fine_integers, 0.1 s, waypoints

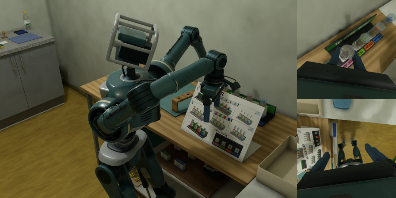R 413 -50 446, 0 0 -100, 0 -100 0, 110. L 257 750 156, 59 26 -76, 39 -92 -1, 37. Base. Camera 690 -1011 1073, -43 75 -50, 88 48 -4
41344,-4954,44564,-31414,3,1,11000,25679,74973,15563,-27669,-5545,-10146,3725,0,0,0

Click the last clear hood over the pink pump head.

41349,-4955,44529,-31417,5,0,11000,25723,74891,14767,-27737,-5566,-10038,39,16,-13,-4
